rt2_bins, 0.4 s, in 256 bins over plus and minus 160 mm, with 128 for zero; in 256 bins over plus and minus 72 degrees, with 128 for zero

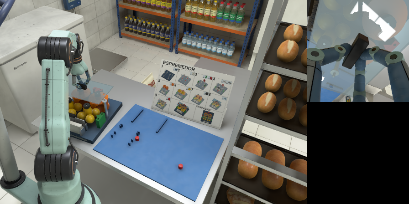R 421 318 217, 0 -1 -100, 99 12 0, 11, tips 0 -20 146, 6 8 142, -5 8 142. Base. Camera -308 -531 1022, 65 37 -66, 50 -87 1

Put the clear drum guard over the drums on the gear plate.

0 127 129 123 128 128 128 255 128 128 128 129 127 129 127 127 128 128 128 128
